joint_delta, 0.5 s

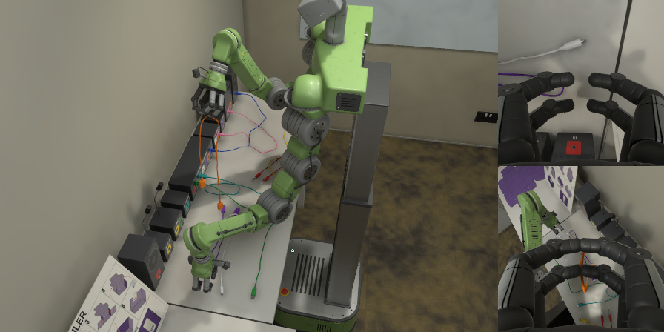R joints -36 8 89 55 144 150 -150, 426 175 1360, 21 64 -74, 82 -52 -22, 0, tips 19 -5 131, 18 5 131, -18 7 132, -18 -7 132. L joints 51 5 23 83 124 143 -17, 350 527 924, 0 0 -100, 0 100 0, 14, tips 19 15 130, 18 -15 130, -18 -16 130, -18 15 130. Torso joints 816. Base. Camera -31 1261 2249, 20 -69 -70, -97 -24 -4

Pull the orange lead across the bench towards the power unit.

R500497504500498502499500t500517486i500474478m500473478r500527478 L500500500500500500500499t500500500i500499500m500500500r500501500 B500500500
